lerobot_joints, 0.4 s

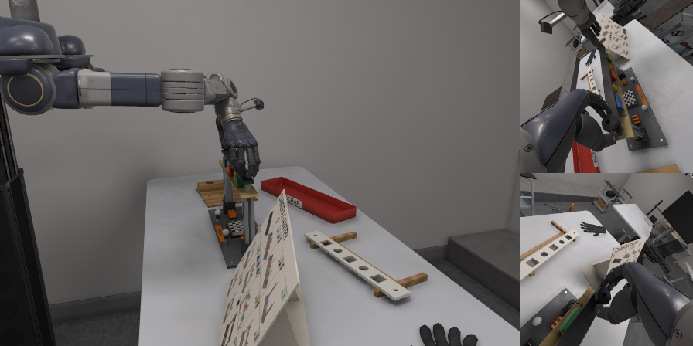R joints 4 87 -95 64 63 -111 133, 551 -86 1024, 0 0 -100, 24 -97 0, 34, tips 15 22 124, 24 71 126, 6 71 126, -10 40 66, -21 39 60. L joints 53 79 -83 65 111 -77 -68, 548 264 1025, 0 0 -100, -23 97 0, 35, tips 15 -22 124, 24 -71 125, 6 -71 126, -10 -40 66, -21 -39 60. Torso joints 659. Base. Camera 334 -1144 1340, 22 93 -29, 97 -24 -2
{"right_j1.pos": 3.8, "right_j2.pos": 86.8, "right_j3.pos": -95.3, "right_j4.pos": 64.4, "right_j5.pos": 63.2, "right_j6.pos": -110.8, "right_j7.pos": 133.4, "right_grip.pos": 36, "right_thumb_x.pos": 15.4, "right_thumb_y.pos": 21.6, "right_thumb_z.pos": 124.4, "right_index_x.pos": 23.9, "right_index_y.pos": 70.5, "right_index_z.pos": 125.5, "right_middle_x.pos": 5.9, "right_middle_y.pos": 71.4, "right_middle_z.pos": 125.5, "right_ring_x.pos": -10.0, "right_ring_y.pos": 40.4, "right_ring_z.pos": 66.0, "right_little_x.pos": -21.5, "right_little_y.pos": 39.5, "right_little_z.pos": 59.5, "left_j1.pos": 52.7, "left_j2.pos": 78.9, "left_j3.pos": -82.6, "left_j4.pos": 65.3, "left_j5.pos": 110.7, "left_j6.pos": -76.6, "left_j7.pos": -68.4, "left_grip.pos": 36, "left_thumb_x.pos": 15.4, "left_thumb_y.pos": -21.6, "left_thumb_z.pos": 124.3, "left_index_x.pos": 23.8, "left_index_y.pos": -71.1, "left_index_z.pos": 125.4, "left_middle_x.pos": 6.0, "left_middle_y.pos": -71.4, "left_middle_z.pos": 125.6, "left_ring_x.pos": -9.8, "left_ring_y.pos": -40.0, "left_ring_z.pos": 66.1, "left_little_x.pos": -21.1, "left_little_y.pos": -39.0, "left_little_z.pos": 59.6, "t1.pos": 658.7, "forward.pos": 0.0, "left.pos": 0.0, "turn_left.pos": 0.0}

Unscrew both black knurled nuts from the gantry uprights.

{"right_j1.pos": 4.6, "right_j2.pos": 89.4, "right_j3.pos": -99.5, "right_j4.pos": 67.0, "right_j5.pos": 66.4, "right_j6.pos": -107.1, "right_j7.pos": 132.7, "right_grip.pos": 16, "right_thumb_x.pos": 15.5, "right_thumb_y.pos": 23.8, "right_thumb_z.pos": 124.4, "right_index_x.pos": 23.5, "right_index_y.pos": 66.0, "right_index_z.pos": 125.7, "right_middle_x.pos": 5.9, "right_middle_y.pos": 64.3, "right_middle_z.pos": 125.6, "right_ring_x.pos": -10.0, "right_ring_y.pos": 40.4, "right_ring_z.pos": 66.0, "right_little_x.pos": -20.8, "right_little_y.pos": 39.5, "right_little_z.pos": 59.0, "left_j1.pos": 54.3, "left_j2.pos": 78.8, "left_j3.pos": -83.1, "left_j4.pos": 67.9, "left_j5.pos": 109.5, "left_j6.pos": -74.0, "left_j7.pos": -64.3, "left_grip.pos": 17, "left_thumb_x.pos": 14.8, "left_thumb_y.pos": -26.5, "left_thumb_z.pos": 123.4, "left_index_x.pos": 23.8, "left_index_y.pos": -66.0, "left_index_z.pos": 125.4, "left_middle_x.pos": 6.0, "left_middle_y.pos": -66.7, "left_middle_z.pos": 124.4, "left_ring_x.pos": -9.9, "left_ring_y.pos": -40.0, "left_ring_z.pos": 65.6, "left_little_x.pos": -20.9, "left_little_y.pos": -39.1, "left_little_z.pos": 58.7, "t1.pos": 659.0, "forward.pos": 0.1, "left.pos": 0.0, "turn_left.pos": 0.0}
